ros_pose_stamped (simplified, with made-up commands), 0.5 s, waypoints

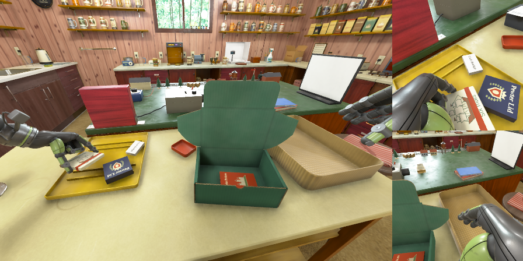R 402 -252 279, 17 54 -83, 95 -31 0, 96, tips 15 -12 123, 21 106 124, 4 106 125, -13 107 122, -28 104 102. L 404 458 74, -8 -47 -88, -100 3 7, 59, tips 15 2 125, 15 -100 125, 6 -45 63, -10 -42 56, -22 -41 51. Base. Head 10 32. Camera 109 16 414, 84 14 -52, 17 -99 0
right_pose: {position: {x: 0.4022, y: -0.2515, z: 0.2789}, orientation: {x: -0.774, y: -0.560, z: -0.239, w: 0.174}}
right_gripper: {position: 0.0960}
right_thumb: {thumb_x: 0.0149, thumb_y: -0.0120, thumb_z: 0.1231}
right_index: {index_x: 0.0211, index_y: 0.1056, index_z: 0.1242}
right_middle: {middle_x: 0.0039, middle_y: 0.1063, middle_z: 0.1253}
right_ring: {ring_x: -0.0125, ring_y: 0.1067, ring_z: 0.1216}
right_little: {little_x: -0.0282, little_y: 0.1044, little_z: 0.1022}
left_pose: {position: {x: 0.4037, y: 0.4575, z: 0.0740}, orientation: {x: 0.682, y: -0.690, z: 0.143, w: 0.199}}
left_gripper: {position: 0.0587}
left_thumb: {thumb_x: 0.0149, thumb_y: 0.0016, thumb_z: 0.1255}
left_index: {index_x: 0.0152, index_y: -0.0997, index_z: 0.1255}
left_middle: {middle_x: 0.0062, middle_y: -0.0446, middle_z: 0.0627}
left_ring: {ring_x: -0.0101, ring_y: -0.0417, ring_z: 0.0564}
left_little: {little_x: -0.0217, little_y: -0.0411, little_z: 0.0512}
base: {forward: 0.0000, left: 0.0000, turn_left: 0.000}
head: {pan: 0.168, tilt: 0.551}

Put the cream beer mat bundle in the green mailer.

right_pose: {position: {x: 0.4021, y: -0.2518, z: 0.2788}, orientation: {x: -0.774, y: -0.560, z: -0.239, w: 0.175}}
left_pose: {position: {x: 0.4136, y: 0.3474, z: 0.1194}, orientation: {x: 0.691, y: -0.682, z: 0.150, w: 0.187}}
left_gripper: {position: 0.0436}
left_thumb: {thumb_x: 0.0154, thumb_y: -0.0127, thumb_z: 0.1270}
left_index: {index_x: 0.0155, index_y: -0.0852, index_z: 0.1284}
left_ring: {ring_x: -0.0108, ring_y: -0.0429, ring_z: 0.0561}
left_little: {little_x: -0.0215, little_y: -0.0417, little_z: 0.0505}
base: {forward: -0.0001, left: -0.0002, turn_left: 0.000}
